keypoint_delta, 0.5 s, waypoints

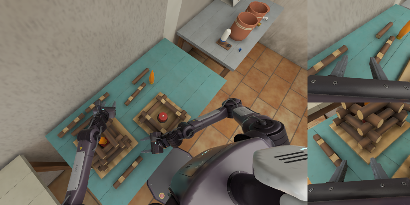R -16 866 93, -75 65 -9, -12 0 99, 55. L -226 813 332, 3 60 80, 100 -1 -3, 52. Base. Camera 964, 5 92 39, 100 -5 0

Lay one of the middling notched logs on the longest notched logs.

R432525459581498419502500384 L500500500 B500500500
